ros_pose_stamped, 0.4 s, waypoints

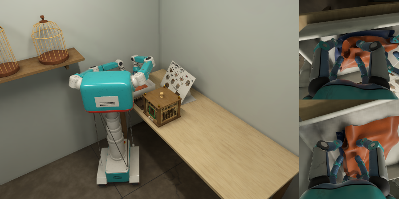R 559 -242 71, -13 -7 -99, -88 47 8, 46, tips 0 -30 123, 30 0 123, 0 30 123, -30 0 123. L 505 -118 67, -3 -26 -97, 95 -32 6, 46, tips 0 30 124, 30 0 123, 0 -30 123, -30 0 123. Base. Camera -1639 -314 1353, 81 -2 -59, -4 -100 -2
right_pose: {position: {x: 0.5586, y: -0.2416, z: 0.0707}, orientation: {x: 0.514, y: -0.854, z: -0.001, w: 0.075}}
right_gripper: {position: 0.0463}
right_thumb: {thumb_x: 0.0000, thumb_y: -0.0297, thumb_z: 0.1231}
right_index: {index_x: 0.0302, index_y: 0.0000, index_z: 0.1235}
right_middle: {middle_x: 0.0000, middle_y: 0.0300, middle_z: 0.1233}
right_ring: {ring_x: -0.0301, ring_y: 0.0000, ring_z: 0.1231}
left_pose: {position: {x: 0.5052, y: -0.1179, z: 0.0672}, orientation: {x: 0.808, y: 0.575, z: -0.087, w: 0.098}}
left_gripper: {position: 0.0465}
left_thumb: {thumb_x: 0.0000, thumb_y: 0.0302, thumb_z: 0.1237}
left_index: {index_x: 0.0299, index_y: 0.0000, index_z: 0.1227}
left_middle: {middle_x: 0.0000, middle_y: -0.0296, middle_z: 0.1233}
left_ring: {ring_x: -0.0300, ring_y: 0.0000, ring_z: 0.1232}
base: {forward: 0.0000, left: 0.0000, turn_left: 0.000}

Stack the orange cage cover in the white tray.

right_pose: {position: {x: 0.5244, y: -0.2556, z: 0.1949}, orientation: {x: 0.516, y: -0.856, z: 0.004, w: 0.032}}
right_gripper: {position: 0.0461}
right_thumb: {thumb_x: 0.0000, thumb_y: -0.0299, thumb_z: 0.1238}
right_index: {index_x: 0.0301, index_y: 0.0000, index_z: 0.1235}
right_ring: {ring_x: -0.0300, ring_y: 0.0000, ring_z: 0.1238}
left_pose: {position: {x: 0.4680, y: -0.1278, z: 0.1934}, orientation: {x: 0.808, y: 0.576, z: -0.043, w: 0.117}}
left_gripper: {position: 0.0462}
left_thumb: {thumb_x: 0.0000, thumb_y: 0.0300, thumb_z: 0.1236}
left_index: {index_x: 0.0301, index_y: 0.0000, index_z: 0.1227}
left_middle: {middle_x: 0.0000, middle_y: -0.0295, middle_z: 0.1233}
left_ring: {ring_x: -0.0304, ring_y: 0.0000, ring_z: 0.1232}
